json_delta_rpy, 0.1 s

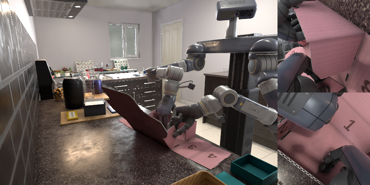R 476 42 24, -34 -7 -94, 91 21 -35, 37, tips 14 20 124, 23 70 125, 7 73 125, -10 41 65, -21 39 58. L 572 173 52, 80 19 -57, -18 98 8, 0, tips 14 -40 123, 24 -52 126, 5 -51 124, -10 -42 56, -22 -42 51. Base. Camera 974 643 350, -47 -86 -22, -88 48 -2

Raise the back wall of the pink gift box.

{"right": {"grip": 0.39}, "left": {"position": {"x": -3.6, "y": -0.6, "z": -3.7}}}
